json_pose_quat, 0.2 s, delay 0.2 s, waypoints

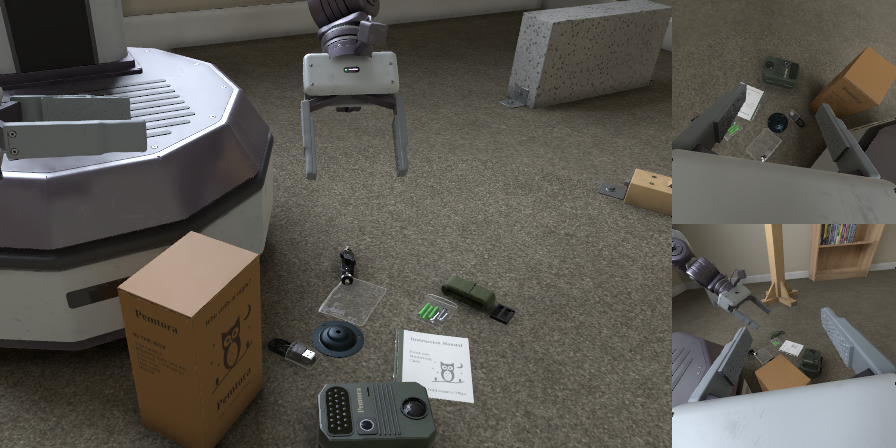R 390 -2 371, 11 99 -9, 98 -10 19, 93. L 332 260 246, 71 -29 -65, -41 -91 -4, 94. Camera 873 -87 580, -72 43 -54, 49 87 5
{"right": {"position": [0.390, -0.002, 0.371], "rotation": [0.398, -0.503, -0.542, -0.543], "gripper": 0.093}, "left": {"position": [0.332, 0.260, 0.246], "rotation": [0.068, 0.885, -0.199, 0.416], "gripper": 0.094}}

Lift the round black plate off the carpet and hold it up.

{"right": {"position": [0.423, 0.037, 0.401], "rotation": [0.369, -0.499, -0.551, -0.558], "gripper": 0.089}, "left": {"position": [0.345, 0.241, 0.186], "rotation": [0.074, 0.915, -0.277, 0.285], "gripper": 0.091}}
